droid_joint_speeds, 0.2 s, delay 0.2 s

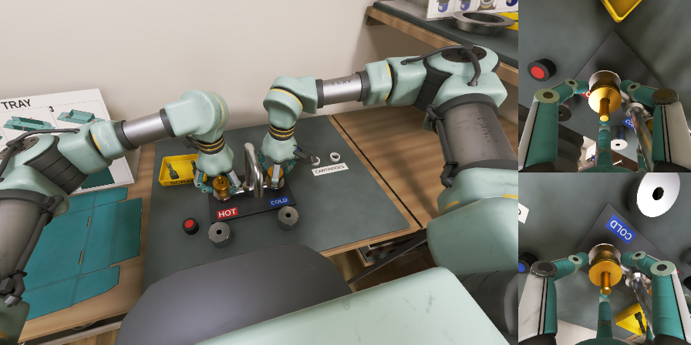R joints 98 38 -107 112 -113 90 128, 455 -162 978, -2 3 -100, -13 99 3, 53, tips 0 -35 147, 30 17 146, -30 17 146. L joints 81 14 -82 101 123 -120 -71, 454 -1 979, 0 0 -100, 95 -30 0, 53, tips 0 34 147, 30 -17 147, -30 -18 146. Torso joints 416. Base. Head -14 51. Camera 101 -20 1446, 61 -16 -78, -25 -97 0

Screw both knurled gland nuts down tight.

[0.12, -0.06, -0.17, 0.00, 0.11, -0.14, -1.76, 0.63, 0.000, 0.000, 0.000, 0.000, 0.000, 0.000, 0.000, 0.000, 0.000, 0.17, 0.00, -0.21, -0.02, 0.00, 0.27, 1.50, 0.63, 0.000, 0.000, 0.000, 0.000, 0.000, 0.000, 0.000, 0.000, 0.000, 0.001, 0.000, 0.000, 0.00, 0.00, 0.00]
